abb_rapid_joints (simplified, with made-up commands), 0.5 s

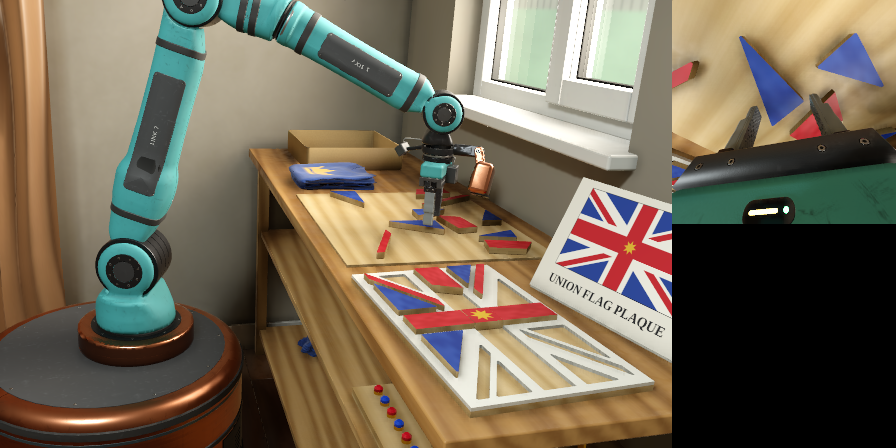R joints 40 10 107 0 64 17, 566 -425 790, 0 0 -100, 84 55 0, 69. Camera -480 -1409 1202, 59 75 -30, 79 -61 5
MoveAbsJ [40.1,9.7,106.5,0.1,63.6,16.7], v10, fine, tool0;
g_MoveTo 68.5;

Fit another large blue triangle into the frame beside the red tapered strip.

MoveAbsJ [40.1,10.3,107.5,0.1,62.0,16.7], v40, fine, tool0;
